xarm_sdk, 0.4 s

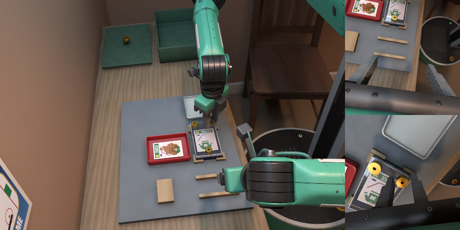R 491 125 849, 1 0 -100, -79 -61 0, 30. L 494 425 976, -3 -61 -79, -100 6 -1, 90. Camera 680 830 1603, -7 -71 -70, -99 15 -6
right.set_servo_cartesian([491.3, 125.4, 849.0, -179.8, -0.3, -52.6])
right.set_gripper_position(229)
left.set_servo_cartesian([494.3, 425.1, 976.3, -179.6, -37.5, -93.8])
left.set_gripper_position(695)

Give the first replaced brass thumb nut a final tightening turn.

right.set_servo_cartesian([490.9, 125.8, 853.8, -179.9, -0.3, -50.8])
right.set_gripper_position(250)
left.set_servo_cartesian([494.3, 425.0, 976.4, -179.6, -37.5, -93.8])
